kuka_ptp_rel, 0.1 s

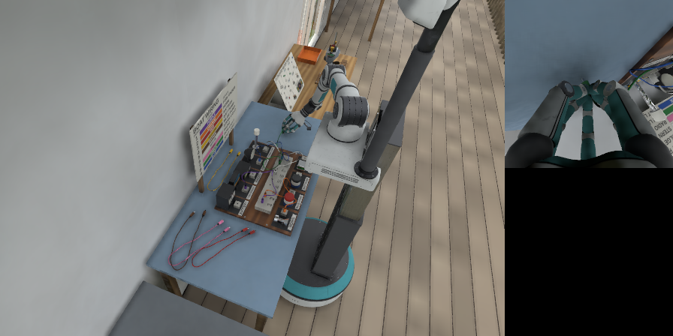R joints 69 93 58 52 56 -147, 403 -436 839, 55 41 -73, 59 43 68, 8, tips 0 -10 146, 11 -4 145, 9 9 146, -9 9 146, -9 -2 145. Torso joints 954. Base. Camera 84 1070 2196, 22 -62 -76, -93 -38 4

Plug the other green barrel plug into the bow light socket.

PTP_REL {A1 -0.24, A2 -0.69, A3 0.94, A4 -0.68, A5 -1.71, A6 0.21}
GRIP(0.0)
SET_thumb({thumb_x 0.0, thumb_y -2.2, thumb_z 0.9})
SET_index({index_x 2.9, index_y -0.9, index_z 1.2})
SET_middle({middle_x 2.0, middle_y 1.6, middle_z 1.1})
SET_ring({ring_x -1.2, ring_y 2.1, ring_z 1.3})
SET_little({little_x -3.2, little_y -0.5, little_z 1.5})
